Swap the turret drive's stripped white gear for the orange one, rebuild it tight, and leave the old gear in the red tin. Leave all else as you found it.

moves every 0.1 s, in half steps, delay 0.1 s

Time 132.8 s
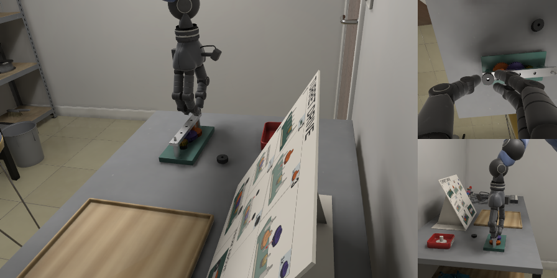C529 R482591471500600500474500403027t500474676i515524678m485524678e419450394

R497496503500392500500
R497498503500390500500e472476543
R497500501500390500500
R497498501500390500500
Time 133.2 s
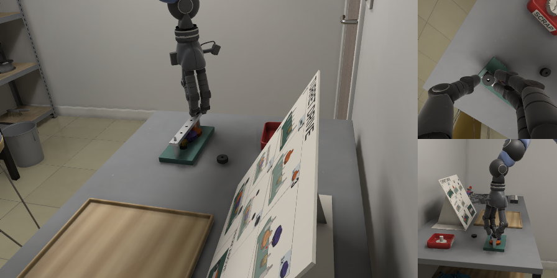C529 R482592472500600500551500414027t500474676i515524678m485524678e412444402

R497498501500392500500
R497498501500396500500e489494528
R497500501499408502500t500505500i500496500m500495500e503504508
R497500501500444500500e511510494
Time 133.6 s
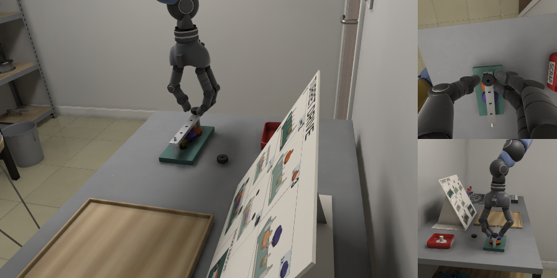C529 R482592471500600500596500471026t500475676i515523678m485523678e409441408

R499498502500480500500m500495500e513512488
Rt500499500i500496500m500495500
Rt500499500m500501500
R497498503i500496501m500501500
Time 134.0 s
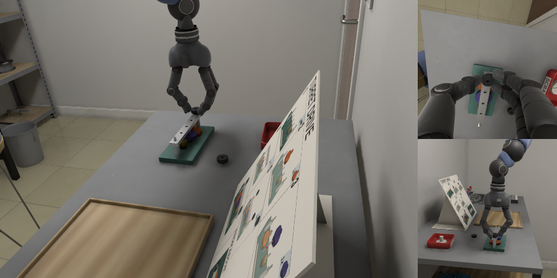C529 R482592471500600500598500480020t500476677i515519678m485519679e410442406

Ri500496501
Ri500501500m500499500
Rt500505498i500497498m500495498
R497498501500504500500t500510497i500494497m500492497
R499498502500540500500t500508498i500494498
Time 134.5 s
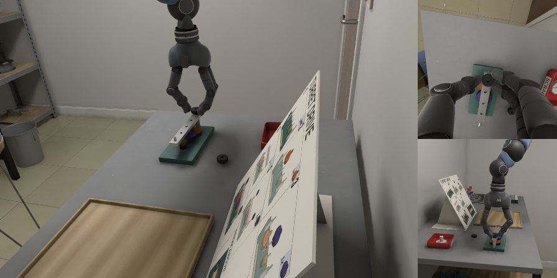C529 R482592471500600500598500479018t500478676i515517678m485519678e410442406

R499498502500580500500t500507498e540530456
R499498502500604500500i500494498m500492498
R499498502500610500500t500509497i500493498m500491498
R497498501498610499500t500510496i500492497m500491497
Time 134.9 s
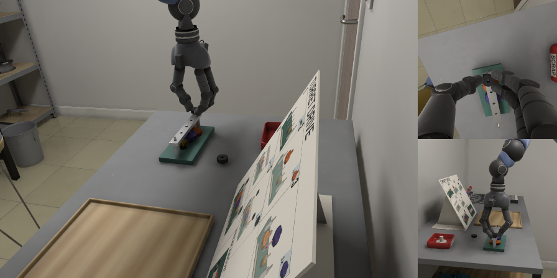C529 R482592471499600500571501429016t500479676i515517678m485519678e417448396

R497498501499610497500
R497498503499610497500t500511496i500492497m500490497
R497498501500610500500
R497498501500610500500e531540472
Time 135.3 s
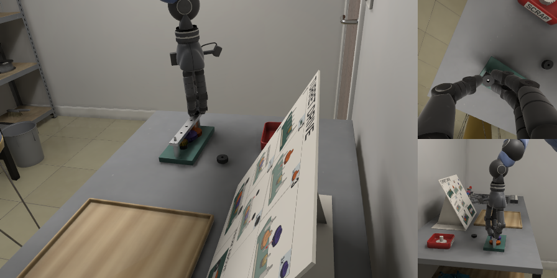C529 R483592471500600500499500400016t500479676i515516678m485518678e424455388

R495496502500610500500
R495498502500610500500
R495498502500608500500e529542477
R495498502500606500500
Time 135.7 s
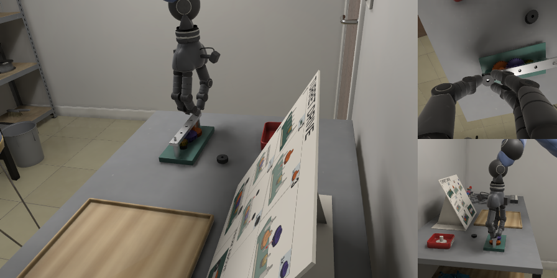C529 R483592471500600500428500431016t500479676i515516677m485518678e430463382

R494498504498604499500
R496498505498604499500e523538486
R496498505501604498500
R496496505501604498500
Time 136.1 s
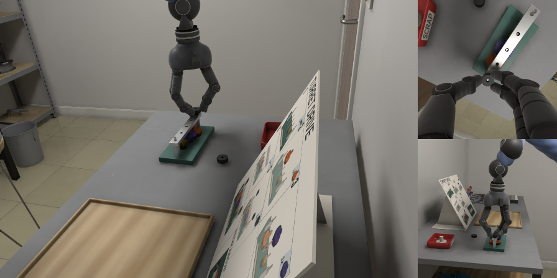C529 R483592471500600500400500500016t500479676i515516677m485517678e434470377

R496498505500606500500e520538489
R496498505500606500500
R496496505500604500500
R496496505500604500500e518536492
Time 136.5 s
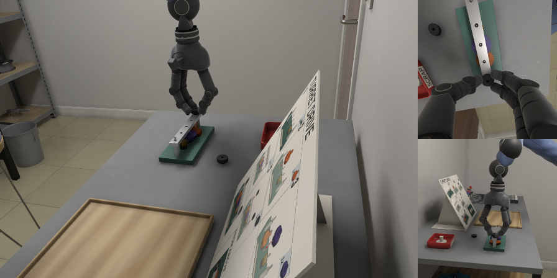C529 R482592471500600500427500569016t500478676i515516677m485517678e438478374

R496498505500604500500
R495496507501602498500
R497498507501592498500t500508497i500495499m500494498e512528496
R498496506500556500500t500502499i500499499m500498499e503506503
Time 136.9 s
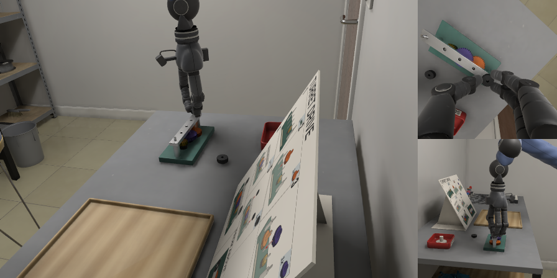C529 R482592471500600500493500600016t500478676i515516677m485517678e441484372

R498496506500512500500t500499500i500501500m500501500e491480511
R498496506500460500500t500498500i500503500m500502500e482462517
R497494503500420500500t500497500i500504500m500504500
R499496502500400500500i500504500m500504500e484468513
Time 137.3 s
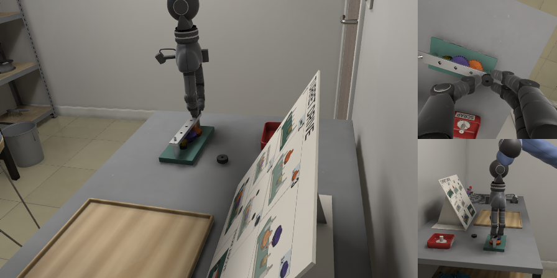C529 R482592471500600500490500599021t500475677i515517678m485519678e438478375

R500498500500396500500
R500496500499400502500
R499494502500406500500t500501500i500503500m500502500
R499496502500408500500m500502500
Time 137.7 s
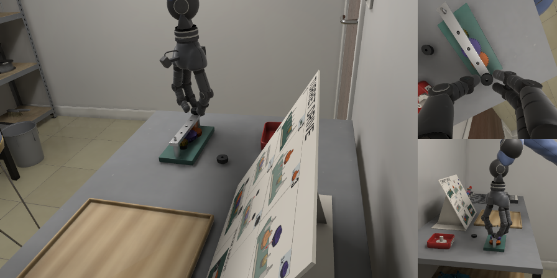C529 R482591471499600500426500567025t500474677i515521678m485522678e435471377

R499496502500404500500
R499498502500398500500
R497498501498396499500i500501501
R497496503498396499500e481468525
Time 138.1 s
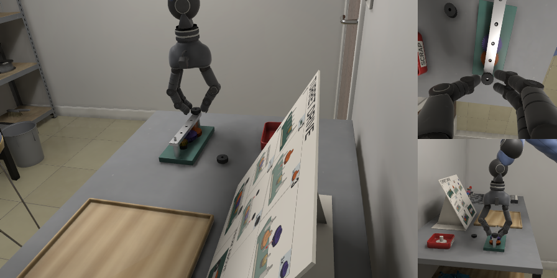C529 R482591471500600500400500503026t500475677i515523678m485524678e431466380

R497498503500396500500
R499498502499396502500e479468526
R499498502499394502500
R499496504500392500500
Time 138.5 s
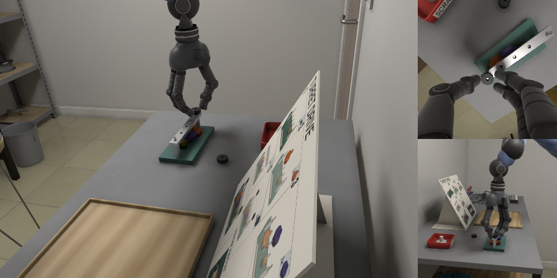C529 R482591471500600500425499433027t500475677i515524678m485524678e426458386

R497496501500390500500e475466531
R497496501500390500500
R497496503500390500500
R497500503500390500500e474472537
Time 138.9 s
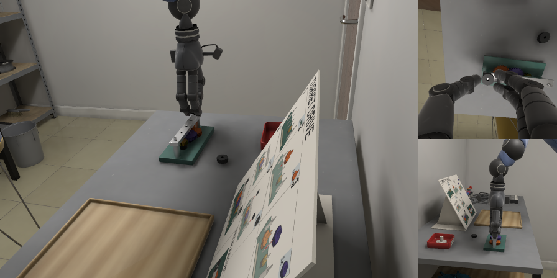C529 R482591471500600500495500400027t500475677i515524678m485524678e420451393

R497500501500390500500
R497498501500392500500
R497498501500390500500e472478543
R497498501499388502500
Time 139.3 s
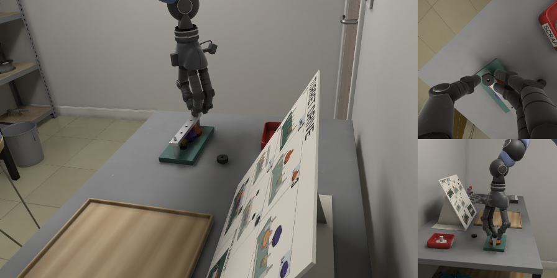C529 R482592471500600500568500426027t500475677i515524678m485524678e413444401

R497498501499394502500t500504500i500495500m500495500
R499498502500432500500t500505500i500494500
R497498501500472500500t500505500i500494500m500495500e504504500
Rt500499500i500494500m500494500
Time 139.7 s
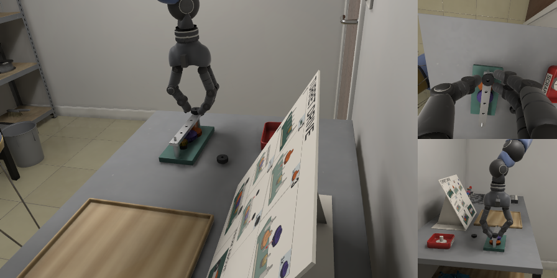C529 R482592472500600500598500479020t500478677i515520679m485521678e409442407

Rt500499500i500494500m500499500
Rt500504499i500498499m500498499
Rt500510497i500496498m500496498
R497498503500508500500t500514495i500493496m500492496
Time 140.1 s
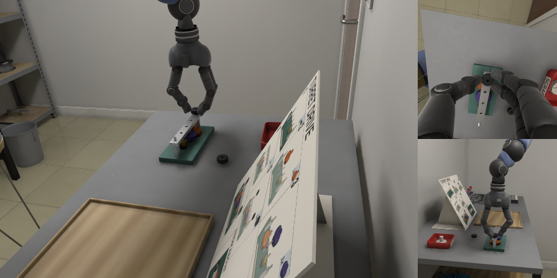C529 R482592471500600500598500480018t500478677i515517679m485519679e410442406

R499498502501544498500t500509497i500494498m500493498
R501498503501584498500i500494498m500493498e540532454
R500498500500606500500t500509497i500494498m500493498
R500498500500610500500t500511496i500492497m500492497
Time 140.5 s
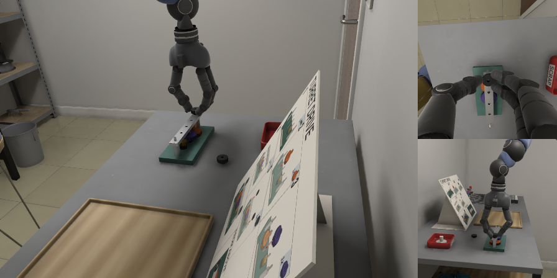C529 R482592472500600500582500443016t500479677i515517678m485519678e416446398

R499498502500610500500t500512496m500492497
R499498502501610498500i500492497
R497498501500610500500m500492497
R497498501498610499500e529538475
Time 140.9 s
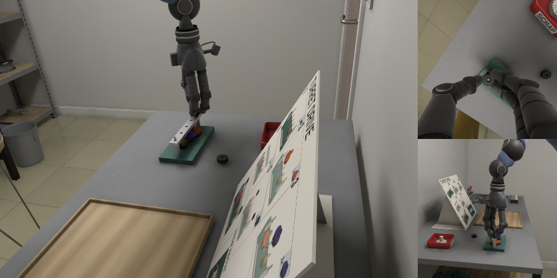C529 R482592472500600501517501401015t500479677i515516678m485518678e423454389

R497498501498610499500
R497498501498610499500
R496498500500608500500e529540475
R496498500500606500500
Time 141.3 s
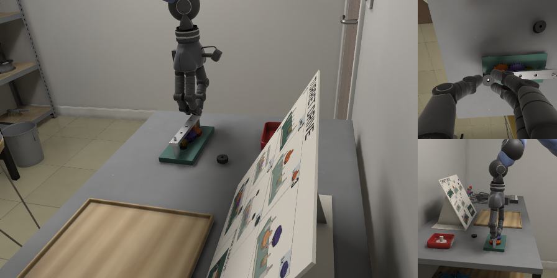C529 R483592471500600500441500419015t500479677i515516678m485518678e428461383

R495498502500606500500
R495498502500606500500e524540484
R495498502500604500500
R494498504498604499500
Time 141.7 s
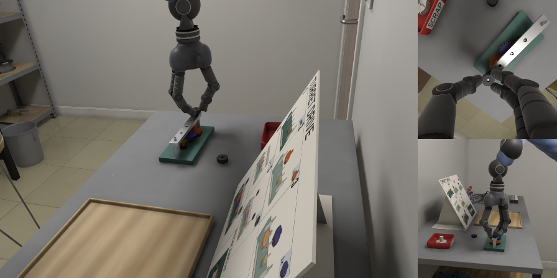C529 R483592471500600500402500483015t500479677i515516678m485518678e433469378

R494498504500604500500
R494498504500604500500e520538489
R494498504500604500500
R495498507500606500500
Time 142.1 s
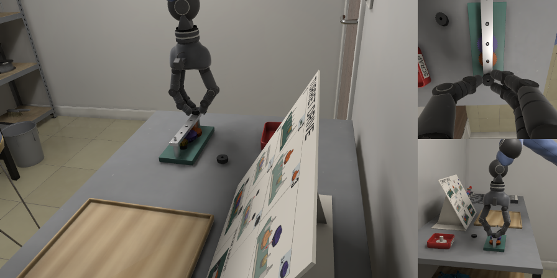C529 R483592470500600500416500555015t500479677i515516678m485518678e437476375

R495498507500604500500e518536492
R495498507500604500500e515532495
R495498507501602498500e515532495
R495498507501600498500e516534493
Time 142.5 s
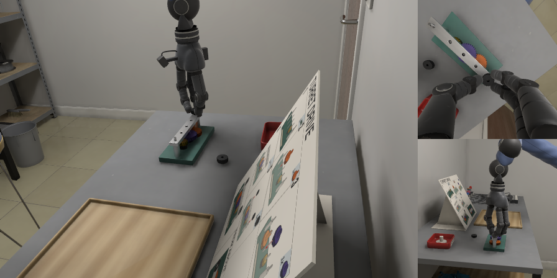C529 R482592470500600500477500597015t500479677i515516678m485518678e440483373

R497496507501600498500e515532495
R497498507502600501500e514532497
R499498508502600501500t500513495i500494498e512530498
R500498506501600498500
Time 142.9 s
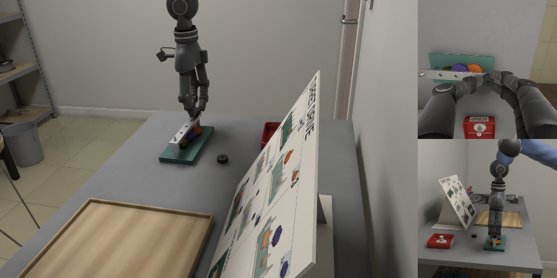C529 R482592471500600500547500588014t500479677i515514677m485518678e443488372

R500498506501600498500e508522501
R500496504501596498500i500497498e504512500
R500496504501586498500
R499498502501552498500i500500499m500487496
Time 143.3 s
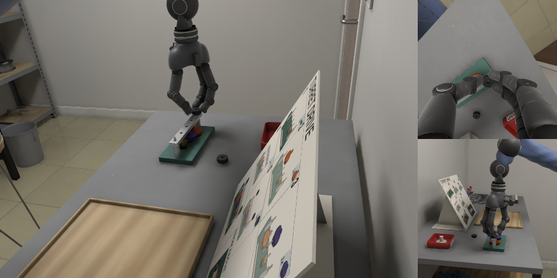C529 R482592471500600500593500537013t500481676i515511676m485521678e444492371

R499500502500520500500
hold
hold
Rt500507498i500500501m500490497e497490503
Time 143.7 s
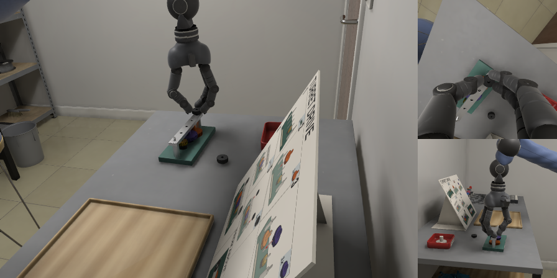C529 R482592471500600500598500522012t500482676i515511676m485522679e444493371

Rt500502499i500500501m500497499e493480506
Rt500499500i500501500m500501500e493480506
Rt500498500i500503500m500502500e493484506
Rt500496500i500504500m500503500
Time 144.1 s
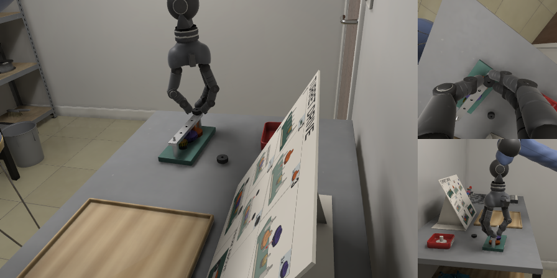C529 R482592471500600500597500522015t500481676i515512676m485524679e442488372

Rt500495500i500507500m500504500
Rt500494500i500512501m500504499
Ri500512502m500502499
R497494503i500507502m500499500
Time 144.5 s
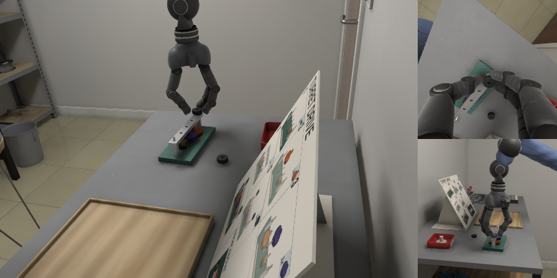C529 R482592471500600500597500522027t500475676i515521676m485528678e442487372

R497478501500498500500m500498500e490472504
R501460498500492500500t500499501e475440509
R504454491500468500500e459414511
R506462479500440500500t500498500i500502500m500501500e462428504
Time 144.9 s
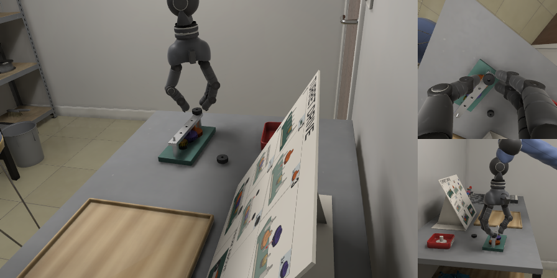C529 R482587471500600500596500527031t500473677i515526678m485526678e437476374

R512476464500420500500e472452489
R516492455499410502500e480470479
R518504449499406502500e483476478
R518508449500404500500e482478480
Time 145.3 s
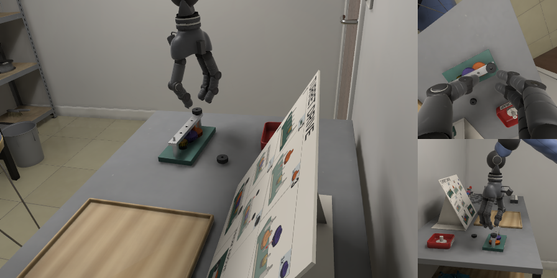C529 R485584463500600500565500576034t500471676i515527678m485527678e432467370

R519506447500406500500e482478480
R520506445498406499500e483480482
R520506445498404499500e484480485
R518508445499402502500e483480489
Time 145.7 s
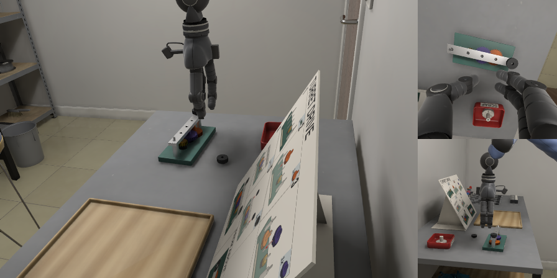C529 R490586452500600500502500600034t500471676i515528678m485527678e427462366

R520508445499402502500e482478491
R521508444500402500500e483478493
R520508445498404499500e484478496
R517506448498410499500e485480500
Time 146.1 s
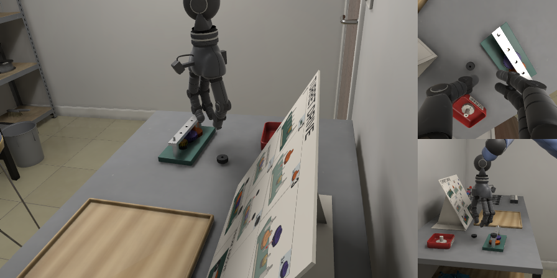C529 R495588439500600500436499577034t500471676i515528678m485527678e423456364

R516512455500422500500e493492497
R513524462500442500500e509516484
R509534473500462500500e523536475
R503534486e526542478
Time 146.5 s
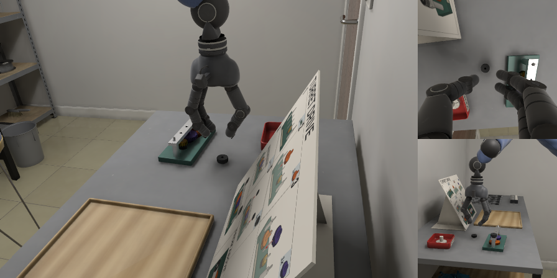C529 R498592431499600500407499537034t500471676i515528678m485527678e423458361

R501522498e522536483
R496510505499500497500e518528488
R497500503e513522488
Re513524488
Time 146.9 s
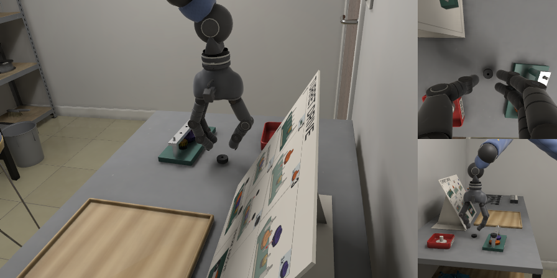C529 R499597429500600500405500532034t500471676i515528678m485527678e426463358

hold
hold
hold
hold
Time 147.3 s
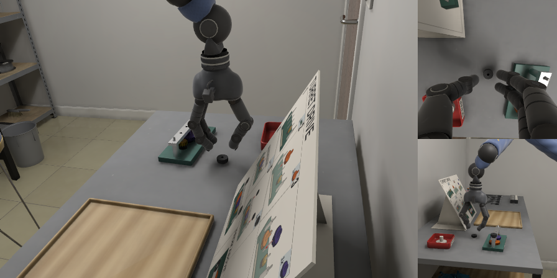C529 R499597429500600500405500533034t500471676i515528678m485527678e427464357

hold
R499512502e518532488
R501528503e530556480
R501538503e533566477
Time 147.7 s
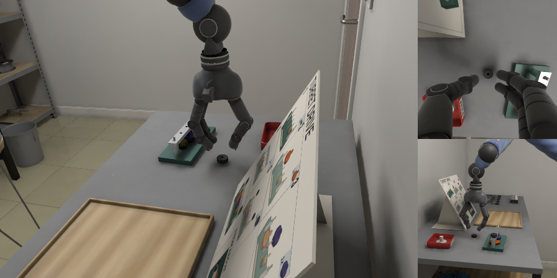C529 R499599430500600500405500533034t500471676i515528678m485527678e430469354

R499534502e530560480
R497526503e522544487
R497518503t500504500i500496500m500495500
R497508503500500500500i500495500m500494500
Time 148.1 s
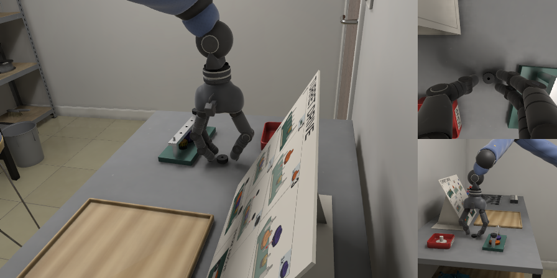C529 R499606430500600500405500533034t500471676i515528678m485527678e434477351

Rt500504500i500495500m500494500
Rt500504500i500495500m500494499
Rt500504500i500495500m500494499
Rt500504500i500495500m500494500
